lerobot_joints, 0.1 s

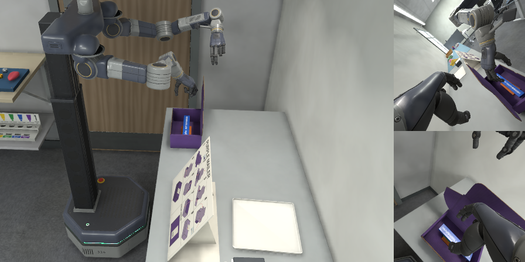R joints 14 90 -104 97 59 -60 83, 462 54 1018, -14 11 -98, 96 25 -11, 61, tips 15 9 124, 24 85 126, 6 85 126, -10 40 66, -21 39 60. L joints 26 79 -47 44 101 -95 -80, 614 142 1165, 12 -26 -96, 10 96 -25, 61, tips 15 -9 124, 24 -85 125, 7 -85 125, -10 -40 66, -22 -40 59. Torso joints 680. Base. Camera 498 -1583 2001, 2 80 -60, 100 1 4
{"right_j1.pos": 14.3, "right_j2.pos": 90.3, "right_j3.pos": -104.3, "right_j4.pos": 97.1, "right_j5.pos": 58.6, "right_j6.pos": -60.4, "right_j7.pos": 82.6, "right_grip.pos": 64, "right_thumb_x.pos": 14.6, "right_thumb_y.pos": 9.0, "right_thumb_z.pos": 124.5, "right_index_x.pos": 24.2, "right_index_y.pos": 85.0, "right_index_z.pos": 125.7, "right_middle_x.pos": 5.9, "right_middle_y.pos": 85.0, "right_middle_z.pos": 125.7, "right_ring_x.pos": -9.9, "right_ring_y.pos": 39.8, "right_ring_z.pos": 66.1, "right_little_x.pos": -21.5, "right_little_y.pos": 38.7, "right_little_z.pos": 59.8, "left_j1.pos": 26.0, "left_j2.pos": 78.8, "left_j3.pos": -46.8, "left_j4.pos": 44.2, "left_j5.pos": 100.8, "left_j6.pos": -94.6, "left_j7.pos": -79.8, "left_grip.pos": 64, "left_thumb_x.pos": 15.0, "left_thumb_y.pos": -8.8, "left_thumb_z.pos": 124.0, "left_index_x.pos": 24.1, "left_index_y.pos": -84.7, "left_index_z.pos": 125.2, "left_middle_x.pos": 6.7, "left_middle_y.pos": -85.0, "left_middle_z.pos": 124.9, "left_ring_x.pos": -9.7, "left_ring_y.pos": -39.9, "left_ring_z.pos": 66.0, "left_little_x.pos": -21.6, "left_little_y.pos": -39.6, "left_little_z.pos": 59.5, "t1.pos": 680.0, "forward.pos": 0.0, "left.pos": 0.0, "turn_left.pos": 0.0}

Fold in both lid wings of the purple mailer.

{"right_j1.pos": 22.3, "right_j2.pos": 91.9, "right_j3.pos": -103.7, "right_j4.pos": 98.9, "right_j5.pos": 64.9, "right_j6.pos": -52.0, "right_j7.pos": 67.7, "right_grip.pos": 64, "right_thumb_x.pos": 14.8, "right_thumb_y.pos": 8.7, "right_thumb_z.pos": 124.5, "right_index_x.pos": 24.2, "right_index_y.pos": 84.7, "right_index_z.pos": 125.7, "right_middle_x.pos": 5.8, "right_middle_y.pos": 84.7, "right_middle_z.pos": 125.8, "right_ring_x.pos": -9.9, "right_ring_y.pos": 39.8, "right_ring_z.pos": 66.0, "right_little_x.pos": -21.0, "right_little_y.pos": 39.2, "right_little_z.pos": 59.5, "left_j1.pos": 27.5, "left_j2.pos": 77.1, "left_j3.pos": -46.3, "left_j4.pos": 46.7, "left_j5.pos": 101.6, "left_j6.pos": -96.2, "left_j7.pos": -80.5, "left_grip.pos": 64, "left_thumb_x.pos": 15.1, "left_thumb_y.pos": -8.8, "left_thumb_z.pos": 123.8, "left_index_x.pos": 24.1, "left_index_y.pos": -84.9, "left_index_z.pos": 125.2, "left_middle_x.pos": 6.6, "left_middle_y.pos": -85.1, "left_middle_z.pos": 124.9, "left_ring_x.pos": -9.8, "left_ring_y.pos": -39.9, "left_ring_z.pos": 66.0, "left_little_x.pos": -21.4, "left_little_y.pos": -39.6, "left_little_z.pos": 59.6, "t1.pos": 671.8, "forward.pos": 0.0, "left.pos": 0.0, "turn_left.pos": 0.0}
